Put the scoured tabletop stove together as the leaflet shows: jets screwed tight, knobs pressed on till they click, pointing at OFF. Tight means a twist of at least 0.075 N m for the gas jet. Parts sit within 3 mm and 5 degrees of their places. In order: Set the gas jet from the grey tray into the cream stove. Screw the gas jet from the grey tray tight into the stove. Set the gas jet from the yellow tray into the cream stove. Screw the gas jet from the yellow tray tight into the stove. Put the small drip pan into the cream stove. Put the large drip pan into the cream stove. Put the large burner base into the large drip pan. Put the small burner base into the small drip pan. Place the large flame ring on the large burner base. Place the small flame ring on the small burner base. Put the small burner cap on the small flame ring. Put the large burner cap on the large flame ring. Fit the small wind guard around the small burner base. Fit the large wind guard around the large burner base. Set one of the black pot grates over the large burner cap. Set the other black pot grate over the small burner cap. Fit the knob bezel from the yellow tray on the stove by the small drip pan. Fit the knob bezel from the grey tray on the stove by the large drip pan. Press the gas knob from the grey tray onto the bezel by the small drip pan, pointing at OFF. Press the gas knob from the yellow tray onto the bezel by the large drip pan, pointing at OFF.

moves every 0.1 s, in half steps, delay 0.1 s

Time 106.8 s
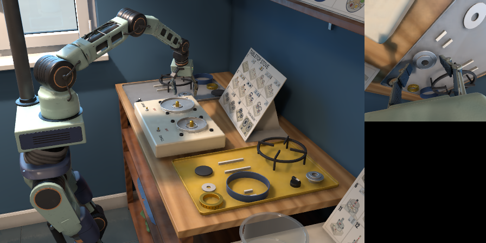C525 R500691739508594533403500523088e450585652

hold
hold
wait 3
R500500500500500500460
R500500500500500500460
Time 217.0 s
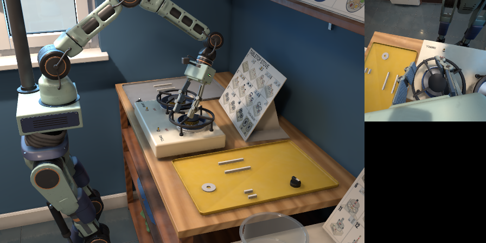C525 R500659615461584463432500573062e451558643

R528510398512532483500e515500436
R528520398510528484500e518510439
R528532401511534478500
R527540403511542473500
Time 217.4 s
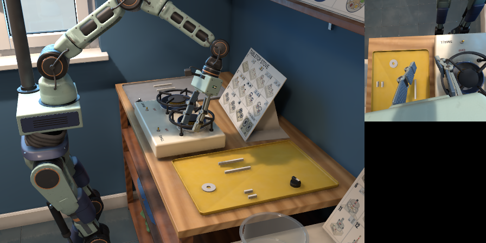C525 R506662593465592481452500588062e454558627

R527544403509542472500
R527546403507538474500
R528546408506534475500
R526546405503534475500
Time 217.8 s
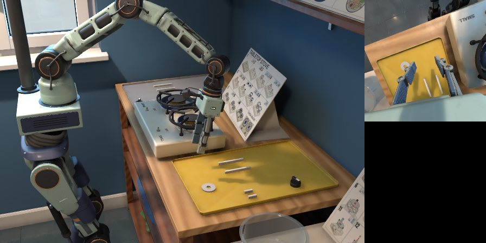C525 R512672572480598496481500598062e457561611

R525546410501534476500
R525544416500532477500
R520538435499524483500
R513532456498514488500
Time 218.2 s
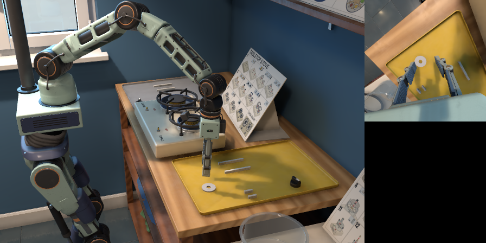C525 R517682552496600500506500600062e458567598

R509522482499506493500
R503516497
R500508500499500498500
hold
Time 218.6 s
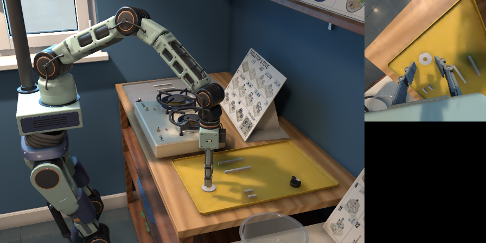C525 R519686548500600500510500599062e459570593

hold
hold
hold
R501516502
R503534500
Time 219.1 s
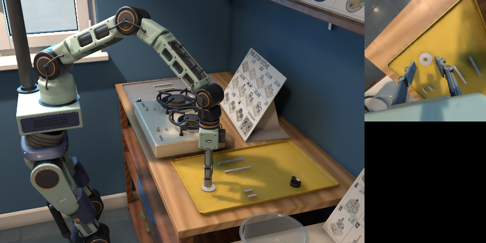C525 R519687548500600500510500599062e459570594

R503538500
R500532500
R499520498
R499512498
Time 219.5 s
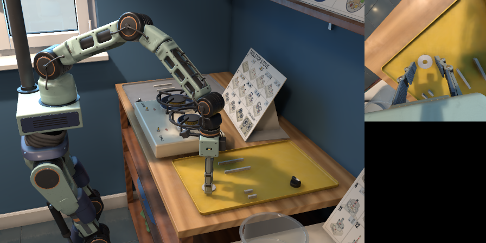C525 R519694548500600500510500599062e461575593

R500504500
hold
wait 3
R500500500500500500460
R500500500500500500460
